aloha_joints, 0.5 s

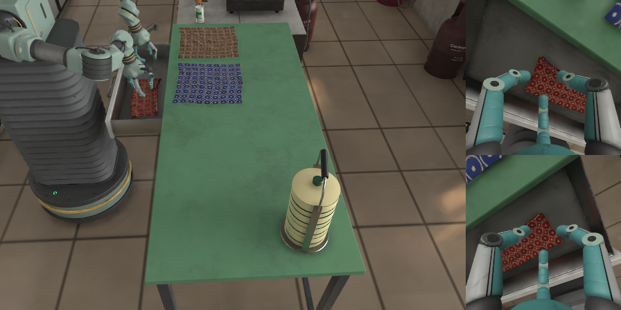R joints 85 24 -106 112 -143 95 35, 468 -82 824, 22 -5 -97, -85 -50 -17, 50, tips 0 -33 147, 29 16 147, -28 17 147. L joints 74 42 -91 118 -151 102 15, 469 183 826, 23 3 -97, 84 -52 18, 50, tips 0 33 146, 29 -16 147, -28 -16 147. Torso joints 343. Base. Camera 767 -1421 1847, 5 67 -74, 100 -7 1
[1.296, 0.728, -1.585, 2.063, -2.638, 1.786, 0.269, 0.35, 0.000, 0.033, 0.146, 0.029, -0.016, 0.147, -0.028, -0.016, 0.147, 1.490, 0.417, -1.843, 1.963, -2.490, 1.650, 0.616, 0.35, 0.000, -0.033, 0.147, 0.029, 0.016, 0.147, -0.028, 0.017, 0.147, 0.343, 0.000, 0.000, 0.000]

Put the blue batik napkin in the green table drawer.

[1.326, 0.671, -1.570, 1.962, -2.595, 1.783, 0.221, 0.48, 0.000, 0.042, 0.146, 0.036, -0.021, 0.147, -0.037, -0.021, 0.147, 1.515, 0.471, -1.832, 1.919, -2.441, 1.618, 0.527, 0.49, 0.000, -0.043, 0.147, 0.037, 0.021, 0.147, -0.037, 0.022, 0.147, 0.343, 0.000, 0.000, 0.000]
